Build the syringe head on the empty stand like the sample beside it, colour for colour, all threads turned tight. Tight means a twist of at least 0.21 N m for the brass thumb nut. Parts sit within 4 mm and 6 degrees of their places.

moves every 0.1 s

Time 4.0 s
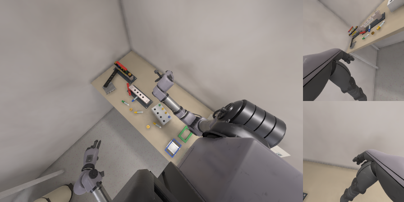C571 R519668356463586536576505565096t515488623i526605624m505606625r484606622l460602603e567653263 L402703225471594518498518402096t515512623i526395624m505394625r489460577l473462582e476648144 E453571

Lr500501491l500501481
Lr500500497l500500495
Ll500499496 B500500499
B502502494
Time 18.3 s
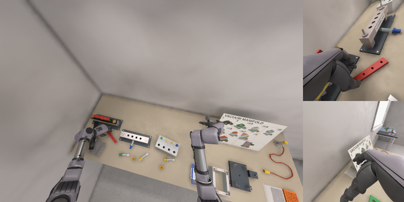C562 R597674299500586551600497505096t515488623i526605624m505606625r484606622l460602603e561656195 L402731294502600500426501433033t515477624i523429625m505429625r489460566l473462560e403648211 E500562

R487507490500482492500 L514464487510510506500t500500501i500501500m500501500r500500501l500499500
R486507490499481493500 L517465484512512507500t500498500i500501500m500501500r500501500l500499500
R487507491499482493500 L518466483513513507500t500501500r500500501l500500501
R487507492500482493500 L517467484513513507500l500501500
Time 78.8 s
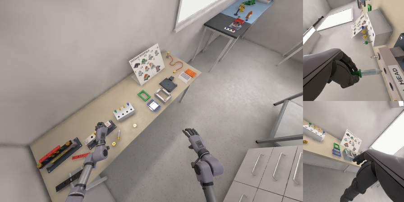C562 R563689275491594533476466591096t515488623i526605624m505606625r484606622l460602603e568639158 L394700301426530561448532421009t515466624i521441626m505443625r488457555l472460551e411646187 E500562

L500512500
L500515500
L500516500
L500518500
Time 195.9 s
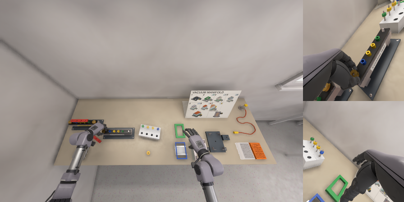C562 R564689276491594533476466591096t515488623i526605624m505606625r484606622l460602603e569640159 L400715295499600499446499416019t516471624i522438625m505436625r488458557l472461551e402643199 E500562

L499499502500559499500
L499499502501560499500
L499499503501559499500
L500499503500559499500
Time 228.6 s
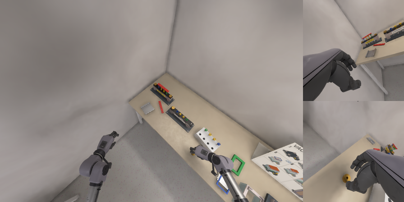C562 R585730254500600500419500559039t515520624i523574625m505574625r489540566l473538560e598635175 L434690278509594533475534409038t515480625i523427625m505427625r489460566l473463559e428640161 E500562

R498525500
R499521499
R500515499
R500508500
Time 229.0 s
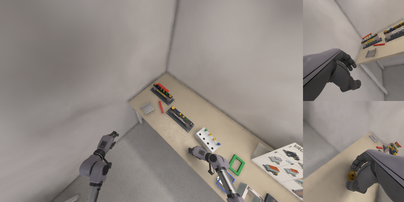C562 R584738254500600500419499559039t515520624i523574625m505574625r489540566l473538560e593640179 L434690278509594533475534409038t515480625i523427625m505427625r489460566l473463559e428640161 E500562

R500504500
hold
R500500500
Rt500501500i500499500m500499500
Rt500505500i500495500m500496500
hold
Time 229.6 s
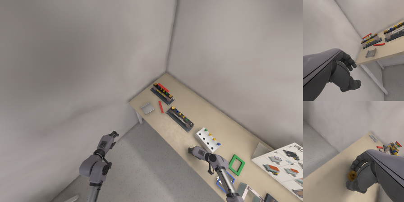C562 R585738253500600500419500559036t515521624i523572625m505573625r489540566l473538560e592641179 L434690278509594533475534409038t515480625i523427625m505427625r489460566l473463559e428640161 E500562

Rt500504500i500495500m500496500
Rt500504500i500495500m500496500
Ri500495500m500496500
Rt500504500i500495500m500496500
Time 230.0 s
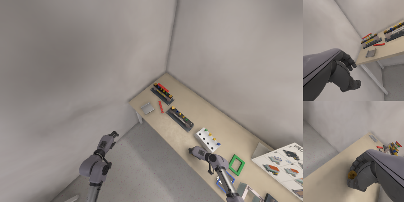C562 R585738253500600500419500559025t515526624i522565625m505568625r489540566l473538560e592641179 L434690278509594533475534409038t515480625i523427625m505427625r489460566l473463559e428640161 E500562

Rt500504500i500495500m500496500
Rt500499500i500499500m500495500
Rt500504499i500498499m500499499
Rt501514496i500495498m500496498r500500498l500500498
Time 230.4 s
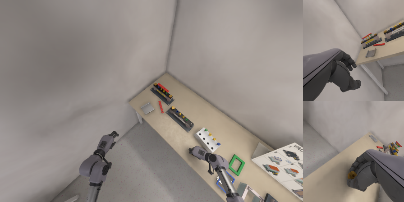C562 R585738253500600500419500559022t515527624i522563625m505565625r489540566l473538560e592641179 L434690278509594533475534409038t515480625i523427625m505427625r489460566l473463559e428640161 E500562

Rt502522493i499491497m500493497r500500497
Rt502521493i499490497m500491496l500500497
R500497501i499489497m500490496r500500497
R500493500t502519494r500500497l500500498
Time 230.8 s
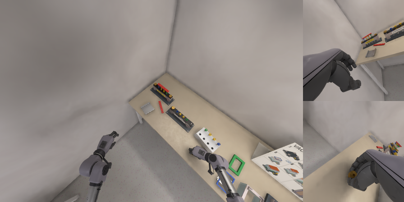C562 R584738254500600500419500559019t515530624i522562625m505565625r489540562l473538556e593640179 L434690278509594533475534409038t515480625i523427625m505427625r489460566l473463559e428640161 E500562

R500485500l500500498
R501480499r500500497l500500498
R501479500
R500483500r500501497l500501498
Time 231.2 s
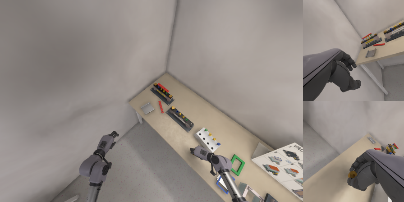C562 R585730253500600500419500559019t515530624i522562625m505565625r489540559l473538554e597637176 L434690278509594533475534409038t515480625i523427625m505427625r489460566l473463559e428640161 E500562

R499490500
R500496500
Rr500501498l500501498
hold
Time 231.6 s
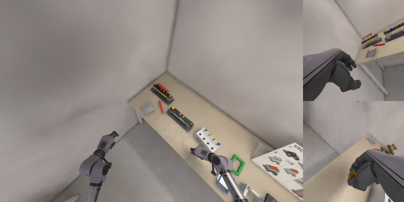C562 R585728254500600500419500559019t515530624i522562625m505565625r488542556l473539552e598635175 L434690278509594533475534409038t515480625i523427625m505427625r489460566l473463559e428640161 E500562

hold
hold
R500497503502499498500
R499493508504497497500
R499488515507494495500
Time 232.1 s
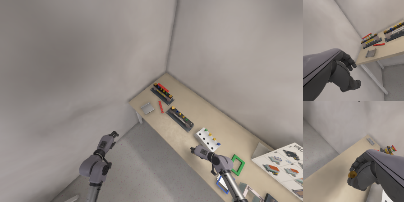C562 R584726256503600504418500557019t515530624i522562625m505565625r488542556l472539551e598635174 L434690278509594533475534409038t515480625i523427625m505427625r489460566l473463559e428640161 E500562

R499483522511492493500
R500480527513490492500
R499478532513489492500
R500477539510487493500
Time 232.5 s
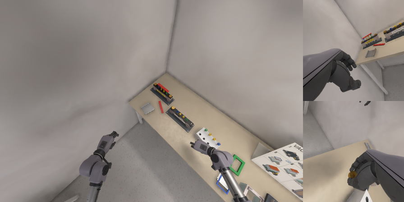C562 R585718268512597522410501544019t515530624i522562625m505565625r488542556l472539551e598636176 L434690278509594533475534409038t515480625i523427625m505427625r489460566l473463559e428640161 E500562

R500477544507485494500
R501480549504483495500
R501484551501483496500
R500489553497483498500
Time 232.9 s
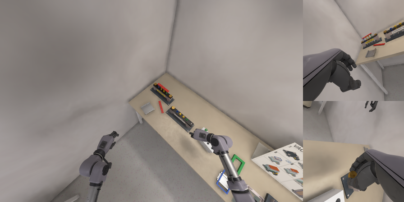C562 R585710289512595529402506521019t515530624i522562625m505565625r488542556l472539551e597641192 L434690278509594533475534409038t515480625i523427625m505427625r489460566l473463559e428640161 E500562

R501494550493484499500
R501499542489487501500
R501501536486489503500
R501502531484491504500
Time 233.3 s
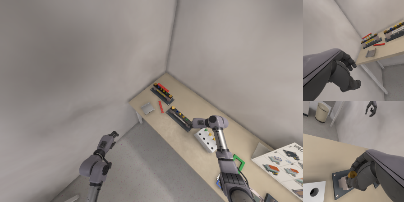C562 R586710305504599515400504502019t515530624i522562625m505565625r488542556l472539551e589645222 L434690278509594533475534409038t515480625i523427625m505427625r489460566l473463559e428640161 E500562

R501501527485492503500
R500501519489494502500
R500501511492496502500
R500501504
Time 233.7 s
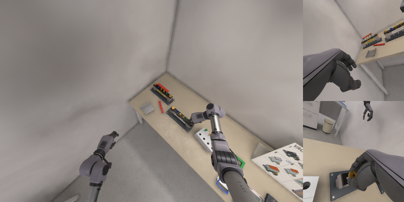C562 R586711312500600500400500493019t515530624i522562625m505565625r488542556l472539551e583640245 L434690278509594533475534409038t515480625i523427625m505427625r489460566l473463559e428640161 E500562

hold
hold
R500503498
R501506497
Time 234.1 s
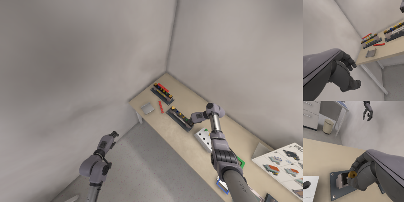C562 R586711312500600500400500493019t515530624i522562625m505565625r488542556l472539551e583639246 L434690278509594533475534409038t515480625i523427625m505427625r489460566l473463559e428640161 E500562

R501508497
R501508499
R500507501
R500506500
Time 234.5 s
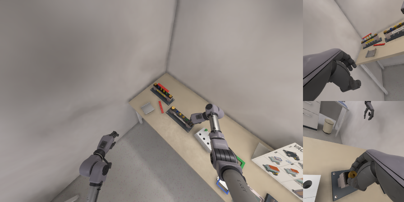C562 R586715311500600500400500494019t515530624i522562625m505565625r488542556l472539551e582639247 L434690278509594533475534409038t515480625i523427625m505427625r489460566l473463559e428640161 E500562

hold
R500501500500500499500
hold
hold
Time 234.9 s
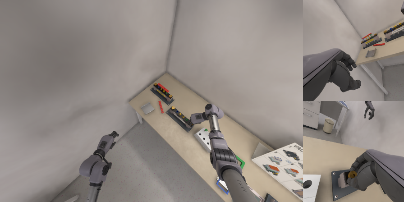C562 R586715311500600500400500493019t515530624i522562625m505565625r488542556l472539551e582639247 L434690278509594533475534409038t515480625i523427625m505427625r489460566l473463559e428640161 E500562

R500502500500521500500
R500502500500542500500
R500501499501553500500
R500501499501554500500
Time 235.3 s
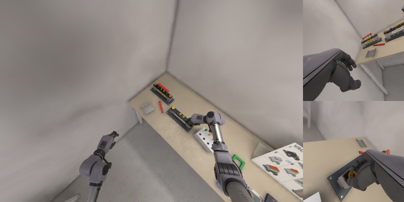C562 R585715311501600499412501548019t515530624i522562625m505565625r488542556l472539551e586644232 L434690278509594533475534409038t515480625i523427625m505427625r489460566l473463559e428640161 E500562

R500501499501554500500
R500502500501554500500
R500502500501554500500
R501501500500554499500
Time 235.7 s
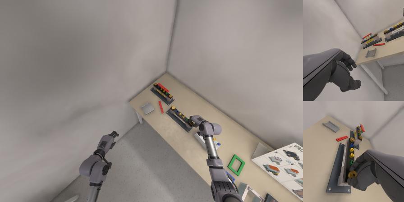C562 R585715312500600500469500595019t515530624i522562625m505565625r488542556l472539551e580650213 L434690278509594533475534409038t515480625i523427625m505427625r489460566l473463559e428640161 E500562

R501501499500553499500
R501501499500554499500
R501502499500554499500
R501502499500554499500t501518495m500489496r500501500l500501500
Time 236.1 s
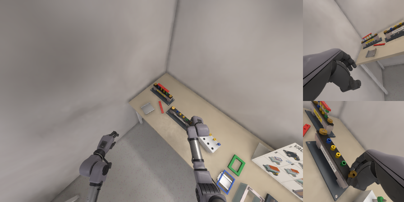C562 R585715312499600500544501590019t515530624i522563625m505566625r488542556l472539551e563654210 L434690278509594533475534409038t515480625i523427625m505427625r489460566l473463559e428640161 E500562

R502501499500554499500
R502502498500553499500
R502502498499555499500
R502502498499554499500
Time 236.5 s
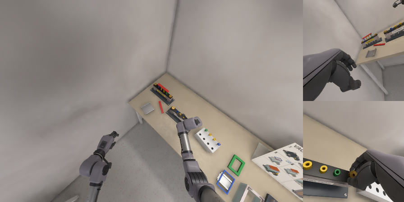C562 R585715313499600501594500535019t515530624i522563625m505565625r488543556l472540551e551654222 L434690278509594533475534409038t515480625i523427625m505427625r489460566l473463559e428640161 E500562

R501502497499553499500
R501501497499553499500
R501501497499554500500
R501501497499554500500
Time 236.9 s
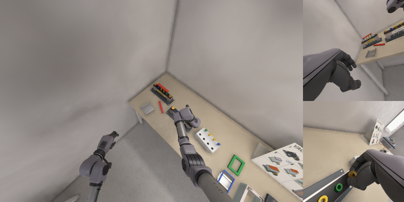C562 R586715313500600501592500461019t516530624i522562625m505565625r488543556l472540551e549647241 L434690278509594533475534409038t515480625i523427625m505427625r489460566l473463559e428640161 E500562

R501501497499554500500
R500501497499549501500t500514495i499492497m500492497
R499501497499532501500t500505499i500497499m500498499
R499501497499513501500t501500500i500501500m500501500
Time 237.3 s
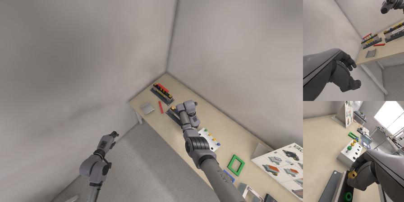C562 R586715313501600500556500417021t515528624i522562625m505565625r488543556l472540551e553636261 L434690278509594533475534409038t515480625i523427625m505427625r489460566l473463559e428640161 E500562

R498501498t501500500
Ri500501500m500501500
R499501500500500500500t499501500i500501500m500502500
Rt499499500i500503500m500504500
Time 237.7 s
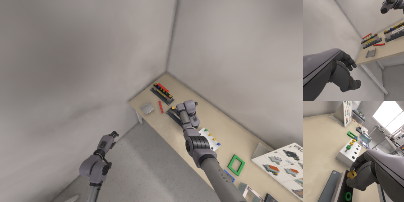C562 R586715312500600500555500417024t516526625i522565625m505567625r488543556l472540551e553635262 L434690278509594533475534409038t515480625i523427625m505427625r489460566l473463559e428640161 E500562

Rt498494499i501509500m500507500r500499503l500499502
Rm500505500r500499505l501498505
Ri500505500r500499505l501498506
Rt500499500m500500501r500499505l500499505
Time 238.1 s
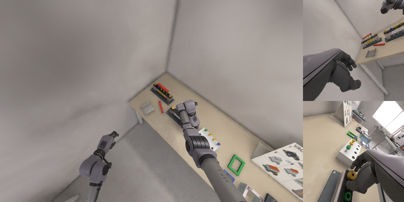C562 R586715312500600500556500417037t515521624i523573625m505572625r488542561l473538557e553635262 L434690278509594533475534409038t515480625i523427625m505427625r489460566l473463559e428640161 E500562

Ri500499500r500499505l500500503
Rr500499504l500500502
Rr500499503
hold
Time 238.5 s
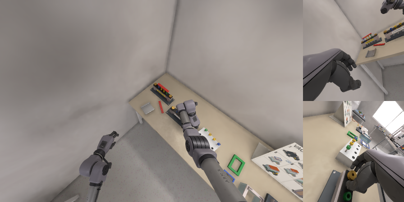C562 R586715312500600500556500417036t515521624i523572625m505572626r489540566l473538559e553635262 L434690278509594533475534409038t515480625i523427625m505427625r489460566l473463559e428640161 E500562

R500500500500496500500t500501500
R500500500500477500500
R499501500500455500500
R498501498500444500500
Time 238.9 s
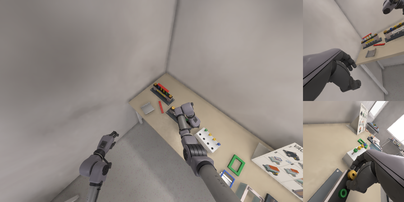C562 R586716313500600500584500446035t515522624i523572625m505572626r489540566l473538559e551641253 L434690278509594533475534409038t515480625i523427625m505427625r489460566l473463559e428640161 E500562

R498500499500441500500
R499500500500441499500
R499500499500441499500
R499500498501441500500
